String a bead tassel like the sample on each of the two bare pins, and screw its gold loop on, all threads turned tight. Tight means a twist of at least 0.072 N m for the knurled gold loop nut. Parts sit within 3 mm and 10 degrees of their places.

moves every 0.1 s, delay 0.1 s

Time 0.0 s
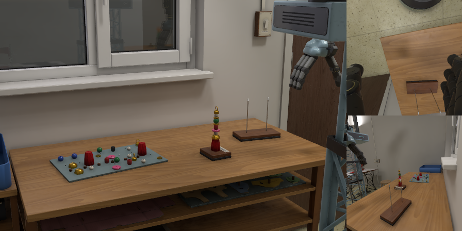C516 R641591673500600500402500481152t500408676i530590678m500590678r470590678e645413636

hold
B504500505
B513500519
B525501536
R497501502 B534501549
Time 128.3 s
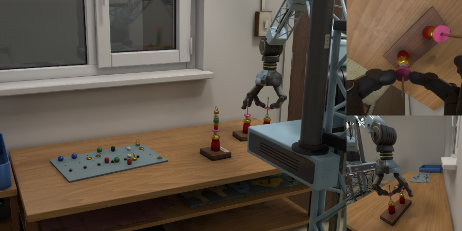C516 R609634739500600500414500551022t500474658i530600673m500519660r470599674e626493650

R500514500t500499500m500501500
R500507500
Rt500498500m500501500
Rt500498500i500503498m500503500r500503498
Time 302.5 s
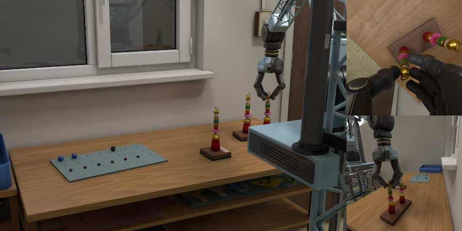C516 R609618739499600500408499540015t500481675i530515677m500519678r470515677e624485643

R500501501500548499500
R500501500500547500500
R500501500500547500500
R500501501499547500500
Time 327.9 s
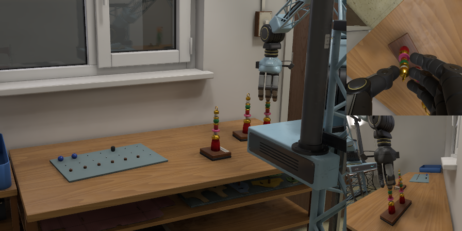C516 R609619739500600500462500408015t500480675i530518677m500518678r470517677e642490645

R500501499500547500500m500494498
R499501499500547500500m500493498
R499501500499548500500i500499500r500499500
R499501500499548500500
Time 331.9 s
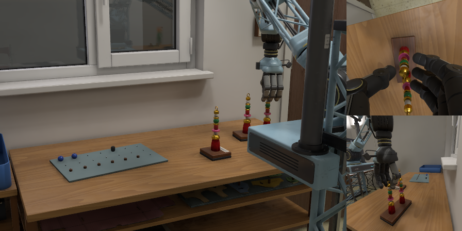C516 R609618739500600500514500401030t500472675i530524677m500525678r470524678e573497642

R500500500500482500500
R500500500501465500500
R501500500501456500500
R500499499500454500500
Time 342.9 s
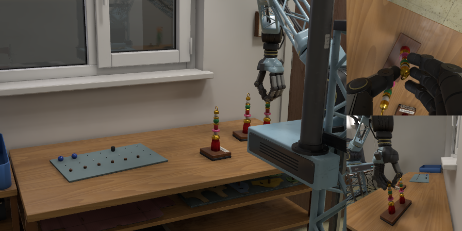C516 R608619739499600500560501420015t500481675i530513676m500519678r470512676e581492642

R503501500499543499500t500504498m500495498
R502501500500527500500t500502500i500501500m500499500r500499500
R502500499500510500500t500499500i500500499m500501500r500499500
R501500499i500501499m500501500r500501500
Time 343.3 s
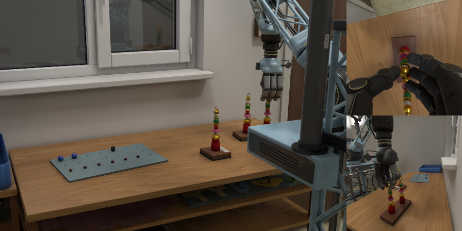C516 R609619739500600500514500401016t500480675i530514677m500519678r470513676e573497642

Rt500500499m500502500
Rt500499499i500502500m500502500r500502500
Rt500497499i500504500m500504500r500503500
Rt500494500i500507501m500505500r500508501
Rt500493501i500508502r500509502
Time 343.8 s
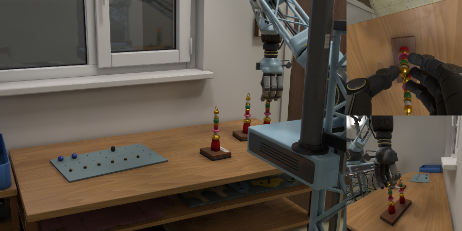C516 R609619739500600500514500401021t500478675i530515676m500522678r470515676e573497642

Rt500496501i500507502m500502500
Rr500505501
hold
hold
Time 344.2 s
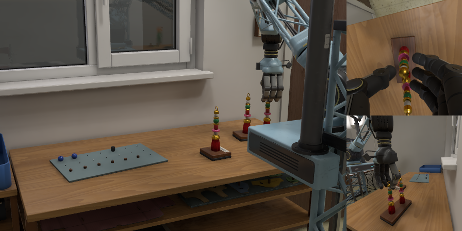C516 R609619738500600500514500401030t500472675i530524678m500525678r470524678e573497642

R500499500i500501500
hold
hold
hold
R500494500500483500500t500499500i500502500m500501500r500502500
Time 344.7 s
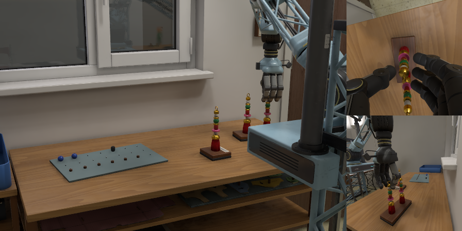C516 R609619738500600500514500401030t500472676i530525678m500525678r470525678e573497642

R500489500500465500500
R501487500501459500500
R501488500500459500500
R499487500500458500500
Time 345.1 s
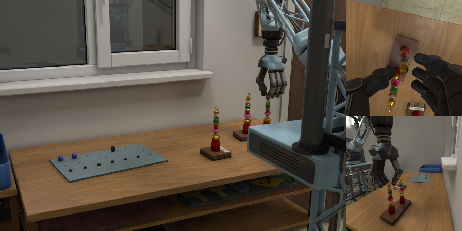C516 R609614739500600500559500420031t500472676i530526678m500526678r470527678e578492641

R500487500500458500500
R500487500500458500500
R500488500500458501500
R500488500500458501500
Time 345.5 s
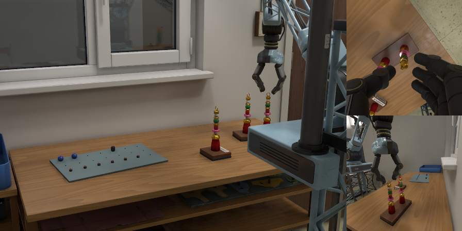C516 R609609739500600500596500472031t500471676i530527678m500526678r470527678e586487639

R500488499500458500500
R497488499500459500500
R494490498500459500500
R492492498500458500500
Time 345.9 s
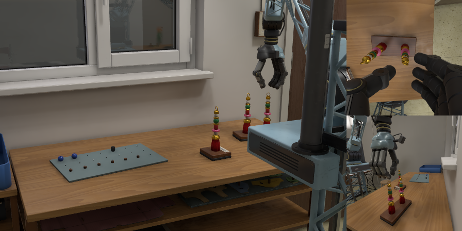C516 R608604738500600500594500534031t500471676i530527678m500526678r470527678e594483637

R490495497500458500500
R489497497500458501500
R489498496500458501500
R488499496500459500500
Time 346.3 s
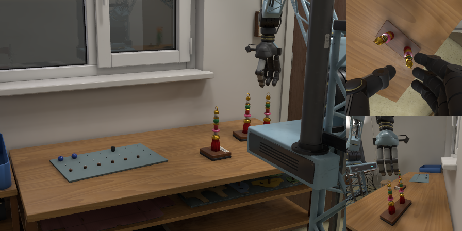C516 R604602737500600500554500584031t500471676i530527678m500526678r470527678e600480635

R488500496500459500500
R488500497500458500500
R489499497500458500500
R488499496500458500500
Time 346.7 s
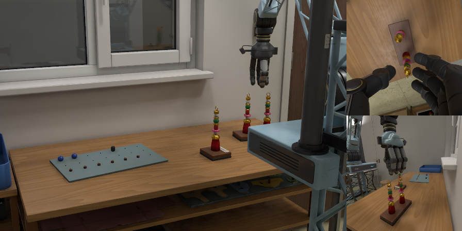C516 R599602736500600500493500600031t500471676i530527678m500526678r470527678e604478634

R488500496500458501500
R489500497500459501500
R489500497500459500500
R488500496500458500500
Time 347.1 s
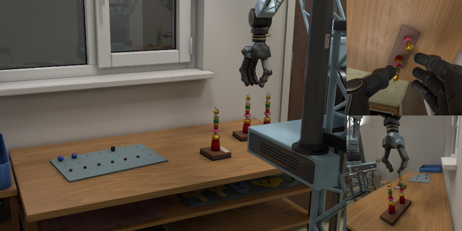C516 R593602734500600500435500576031t500471676i530527678m500526678r470527678e609478634

R488501496500458500500
R489502496500458500500
R489503497500458501500
R490505497500459501500
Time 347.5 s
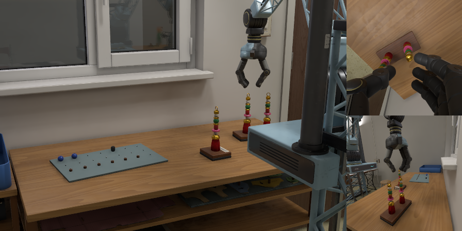C516 R588602732500600500402500521031t500471676i530527678m500526678r470527678e613478635

R492507498500459500500
R495509498501458500500
R497511499501458501500
R500512500500458500500
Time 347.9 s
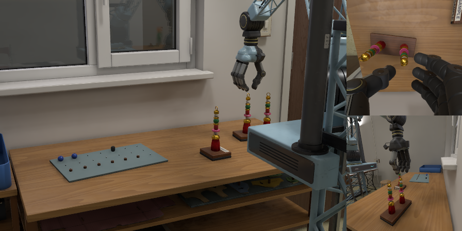C516 R585606732500600500409500458031t500471676i530527678m500526678r470527678e618479637

R501513500500458500500
R500512500500459500500
R500512499500459500500
R500512500500458501500
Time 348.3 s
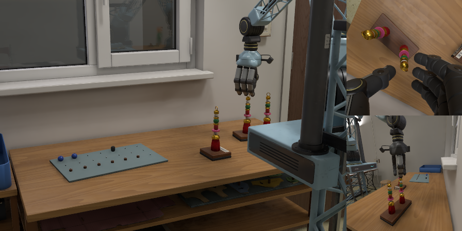C516 R585611732500600500452500412031t500471676i530527678m500526678r470527678e625483641

R500512500501458501500
R501511500501460500500
R500510500500465500500
R500506500500479500500
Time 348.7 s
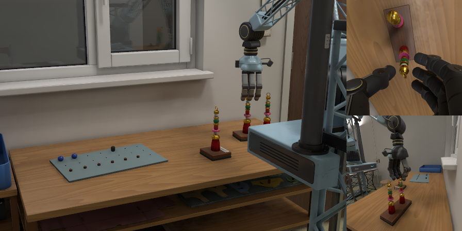C516 R585616732500600500512500401031t500471676i530527678m500526678r470527678e632487645

hold
hold
R499500500
hold
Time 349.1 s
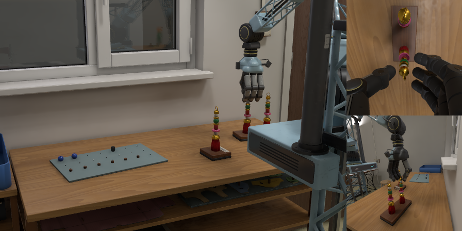C516 R585617732500600500524500403031t500471676i530527678m500526678r470527678e634489646

hold
Rt500503500i500497500m500496500r500496500
Rt500506500i500495500m500494500r500495500
R501500500t500504500r500495500
Rt500504500i500495500m500494500r500495500
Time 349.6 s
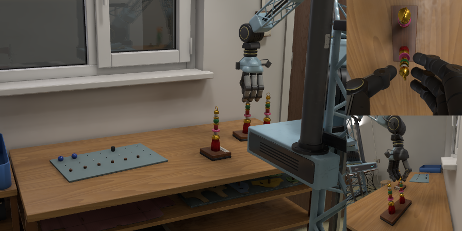C516 R585617732500600500524500403024t500475676i530523678m500522678r470523678e634489646

Rt500504500i500495500r500495500
Rt500504500i500495500r500495500
Rt500501500i500499500r500499500
Rt500501499m500497499r500499499
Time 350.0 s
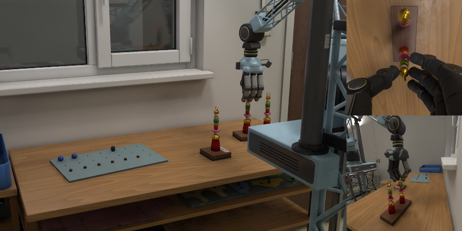C516 R585617732500600500524500403017t500478676i530518678m500519679r470518678e634489646

Rt500504498i500499499m500496498r500499499
Rt500505498r500498499
Ri500497499m500495498r500498499
Rm500495499
Rt500504499
Rr500499500
R500500500500510500500
R500500500500529500500
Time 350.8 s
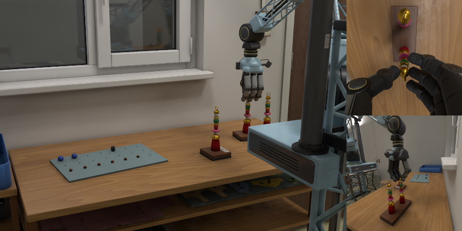C516 R585617732500600500524500403015t500480675i530516677m500518678r470516677e634489646

R500501500500543500500t500504499
R499501500500547500500m500494498
R500501500500548500500
R500501500499548500500t500504499r500499500
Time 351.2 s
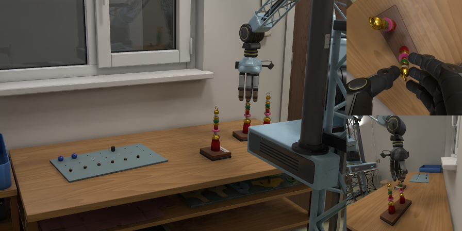C516 R585618732500600500468500405015t500480675i530516677m500518678r470515677e627486644

R500501500499547500500
R500502501500547499500
R500501501500547499500
R500501501500547500500
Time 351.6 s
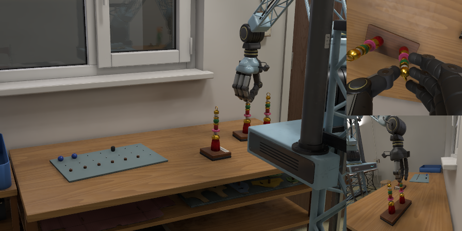C516 R585618732500600500413500451014t500481675i530516677m500518678r470514677e619484642

R500501501500547500500
R500501501500547500500
R500502501500547500500i500499500m500493498
R500501501499547500500
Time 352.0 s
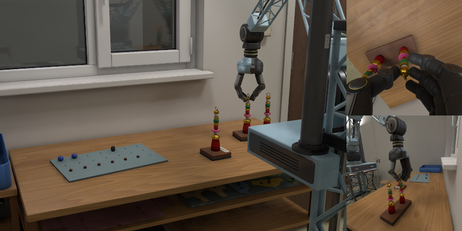C516 R585618732500600500402500520014t500481675i530516677m500518678r470514677e611483640

R500501501499547499500
R501502501500548499500
R501501501500548499500
R501502501500547500500
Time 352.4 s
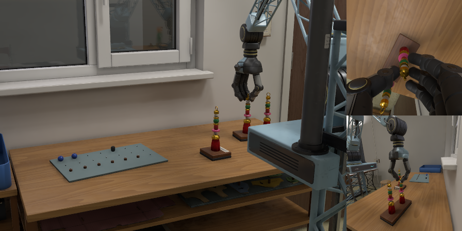C516 R585618732500600500440500580014t500480675i530515677m500518678r470514677e602482639

R501502501500547500500e478503497
R501501500499547500500
R501502500499547500500
R502502500500547499500
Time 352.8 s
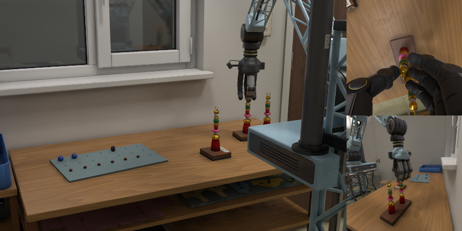C516 R585618732499600500509500600014t500480675i530515677m500517678r470514677e593483637

R501501500500547499500
R501502500499547500500
R501502500499547500500
R501502500500547499500
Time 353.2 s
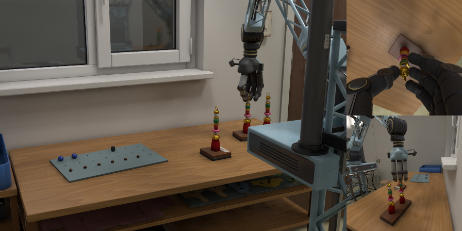C516 R585618732499600500572500569014t500480675i530515677m500517678r470514677e585485636

R501502499500547499500
R501501499500547500500
R500502500499548500500
R500502500499548500500
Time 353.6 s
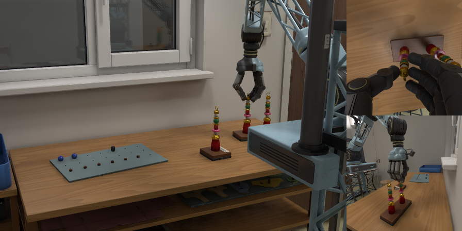C516 R585618732500600501600500504014t500480675i530515677m500517678r470514677e576487634

R500501500500546500500
R500501499500545499500
R500502500499545499500t500503499m500496499
R500502500499546500500t500501500m500499500e477514499
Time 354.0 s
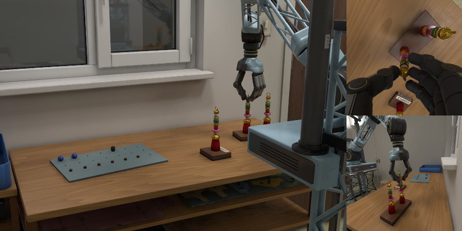C516 R585618732500600500578500437014t500480675i530515677m500518678r470514677e567491633

R500501500500544500500t500499500m500501500
R500501500500529500500i500501500r500501500
R500501500500511500500t500498500i500502500r500502500
R501500500500502500500t500498500m500501500
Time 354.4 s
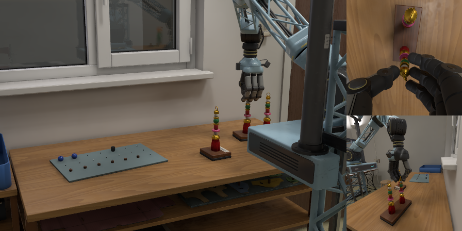C516 R585618732500600500529500404017t500479675i530515677m500520679r470514677e559496632

Rt500496500i500505500m500503500r500505500
Rt500495500i500507500m500507499r500508500
Ri500507501m500505499r500507501
Ri500505501r500505501
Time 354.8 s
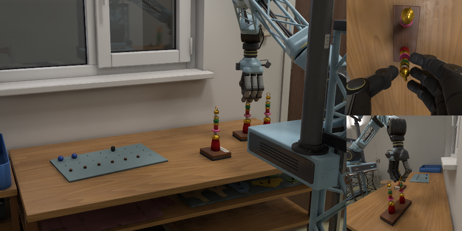C516 R585618732500600500527500404023t500476675i530519677m500522678r470519677e559496632

Ri500503501r500503501
R500500500500499500500
R500500500500485500500
R500499499500466500500
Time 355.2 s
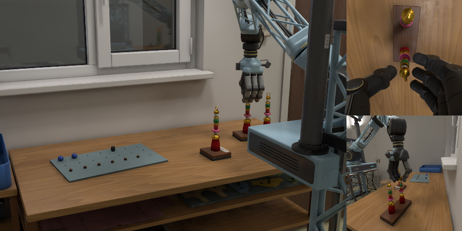C516 R585618732500600500528500404029t500474675i530524678m500525678r470524678e559496632

R500499499500456500500
R500500499500455500500
R500500500500455500500
R500500500500454500500
